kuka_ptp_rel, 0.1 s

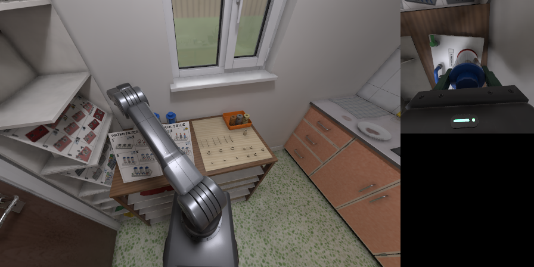R joints -43 74 26 0 80 -62, 653 459 141, 0 0 -100, 97 26 0, 70. Torso joints 535. Base. Camera -87 5 777, 69 1 -72, 2 -100 0

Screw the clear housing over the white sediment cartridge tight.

PTP_REL {A1 0.01, A2 0.01, A3 -0.03, A4 0.03, A5 0.02, A6 9.62}
GRIP(60.2)
